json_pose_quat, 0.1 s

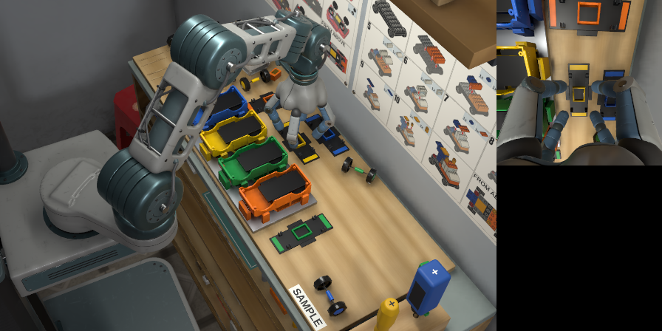R 564 28 66, -1 0 -100, 76 -65 0, 66, tips 0 -43 158, 42 0 157, 0 42 158, -42 0 158. Base. Camera 51 -813 1135, 26 57 -78, 91 -42 0
{"arm": {"position": [0.564, 0.028, 0.066], "rotation": [0.000, -0.909, -0.418, 0.004], "gripper": 0.066, "thumb": [0.000, -0.043, 0.158], "index": [0.042, 0.000, 0.157], "middle": [0.000, 0.042, 0.158], "ring": [-0.042, 0.000, 0.158]}, "base": [0.000, 0.000, 0.000]}

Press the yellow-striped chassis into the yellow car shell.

{"arm": {"position": [0.564, 0.027, 0.064], "rotation": [0.002, -0.909, -0.417, 0.002], "index": [0.043, 0.000, 0.158], "middle": [0.000, 0.043, 0.158]}}
